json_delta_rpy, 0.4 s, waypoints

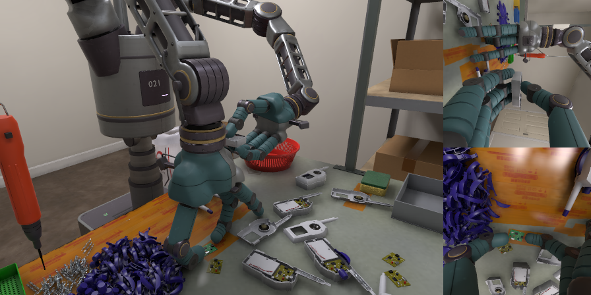R 811 -398 3, 0 0 -100, -11 99 0, 37, tips 0 -34 208, 37 164 207, 0 31 211, -37 164 207. L 704 -174 166, -13 -98 -15, -1 -15 99, 2, tips 0 21 231, 37 -18 234, 0 -9 234, -37 -19 235. Camera 1157 -752 415, -61 71 -35, 77 64 -2

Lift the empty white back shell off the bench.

{"right": {"position": {"x": 0.1, "y": 0.3, "z": -0.2}, "grip": 0.13, "thumb": {"thumb_x": 0.0, "thumb_y": 4.5, "thumb_z": 0.0}, "index": {"index_x": 0.0, "index_y": 0.3, "index_z": 0.0}, "middle": {"middle_x": 0.0, "middle_y": -4.5, "middle_z": 0.0}, "ring": {"ring_x": 0.0, "ring_y": 0.3, "ring_z": 0.0}}, "left": {"position": {"x": -0.2, "y": 0.1, "z": 0.2}, "grip": 0.00, "thumb": {"thumb_x": 0.0, "thumb_y": -23.0, "thumb_z": -10.0}, "index": {"index_x": 0.0, "index_y": 17.4, "index_z": -7.5}, "middle": {"middle_x": 0.0, "middle_y": 6.8, "middle_z": -2.3}, "ring": {"ring_x": 0.0, "ring_y": 18.0, "ring_z": -8.0}}}
